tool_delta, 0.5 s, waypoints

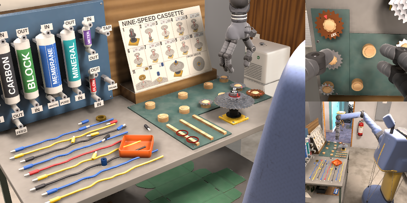R 315 546 1540, 0 100 -2, -85 -1 -52, 72, tips 0 -48 176, 15 47 178, -15 47 178. Camera 1521, -2 41 91, 100 5 0

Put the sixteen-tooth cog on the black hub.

R432432574501498500499t500500500i500500500m500501500
